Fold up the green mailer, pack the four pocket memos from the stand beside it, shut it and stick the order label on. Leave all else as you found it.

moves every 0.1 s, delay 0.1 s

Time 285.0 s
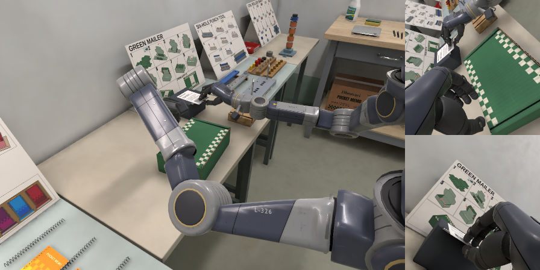C536 R502630492431557544452418530001t515537624i521553625m504553624r488550622l473551609e627628443 L476616412490599505457500410030t515475625i521431625m504431626r488430622l473428609e501595327

R506496495i499491496m501496498r500496498l500499500
R509494493t501512496i499490496m501494498r501494497l499498500
R512492490
R514488489t502513495m500496498r501496498e513487509
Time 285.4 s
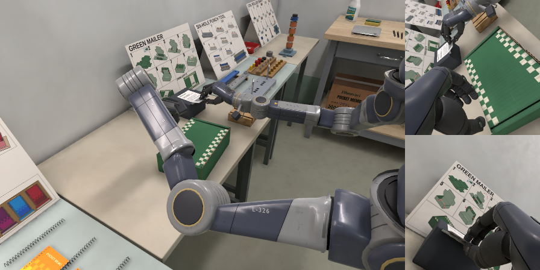C536 R504629490431557544452418530000t515540623i521552625m504552625r487550622l472550609e628627444 L475617413491599504457500410030t515475625i521431625m504431626r488430622l473428609e501595327

R511484492t501514495m500498499r500499500
R509481494
R509479493
R510478493m500496498r500499500
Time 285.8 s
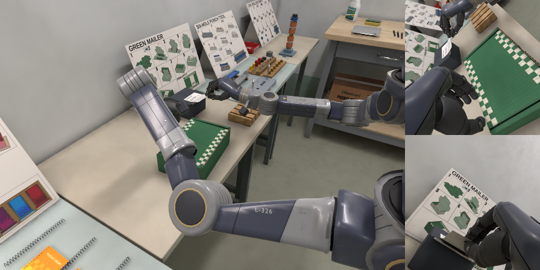C536 R509622487431557544452418531000t515541623i520552625m504552625r488547621l472549609e635620447 L476617412491599504457500410030t515475625i521431625m504431626r488430622l473428609e501595327

R511477492
R508482493
R504491496
hold
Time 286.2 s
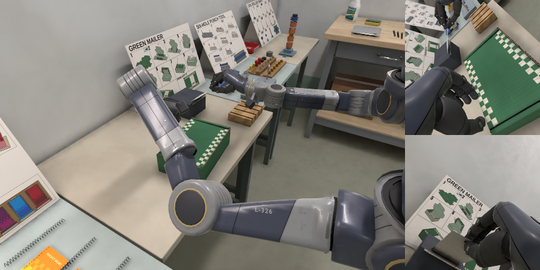C536 R513614484431557544452418531000t515541623i520552625m504552625r488546621l472549609e639613451 L476616412490599505457500410030t515475625i521431625m504431626r488430622l473428609e501595327

hold
hold
R503488493500499500500
R505477486501498501500e505480509
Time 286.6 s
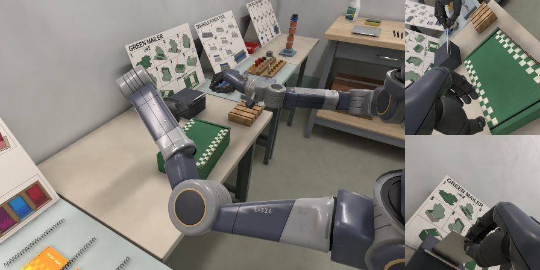C536 R513614484430557544452418531000t515541623i520552625m504552625r488546621l472549609e640612452 L476616412490599505457500410030t515475625i521431625m504431626r488430622l473428609e501595327

R505476477501498501500
R503480469500497501500
R501485463500497502500
R499489460501498502500
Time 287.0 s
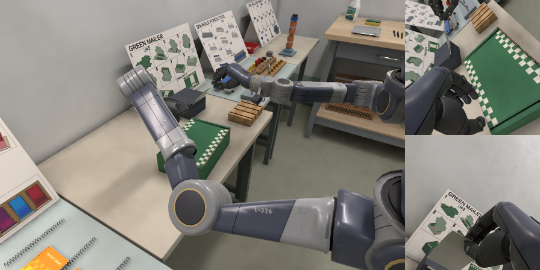C536 R514604473428555541452417528000t515541623i520552625m504552625r488546621l472549609e642605455 L476616412490599505457500410030t515475625i521431625m504431626r488430622l473428609e501595327

R496492458501498501500e488501503
R495495459501498501500e484501503
R494497459501498501500
R493499458501497501500
